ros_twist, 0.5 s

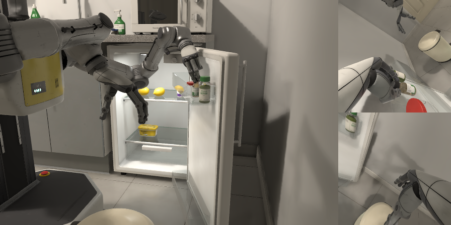R 479 -140 679, 0 0 -100, 100 0 0, 104, tips 9 -10 133, 25 112 135, 7 113 135, -11 113 131. L 631 287 732, 40 -7 -91, -20 97 -16, 17, tips 16 -33 134, 25 -66 135, 6 -66 135, -11 -46 60. Camera 787 -886 909, -22 94 -26, 97 22 0

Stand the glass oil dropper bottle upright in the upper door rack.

right_twist: {linear: {x: 0.000, y: 0.000, z: 0.000}, angular: {x: 0.00, y: 0.00, z: 0.00}}
right_gripper: {position: 0.104}
right_thumb: {thumb_x: 0.000, thumb_y: 0.000, thumb_z: 0.000}
right_index: {index_x: 0.000, index_y: 0.000, index_z: 0.000}
right_middle: {middle_x: 0.000, middle_y: 0.000, middle_z: 0.000}
right_ring: {ring_x: 0.000, ring_y: 0.000, ring_z: 0.000}
left_twist: {linear: {x: 0.000, y: 0.001, z: -0.010}, angular: {x: 0.01, y: 0.01, z: 0.00}}
left_gripper: {position: 0.002}
left_thumb: {thumb_x: 0.001, thumb_y: 0.012, thumb_z: 0.004}
left_index: {index_x: 0.002, index_y: -0.006, index_z: 0.002}
left_middle: {middle_x: 0.001, middle_y: -0.006, middle_z: 0.002}
left_ring: {ring_x: 0.000, ring_y: 0.000, ring_z: 0.000}
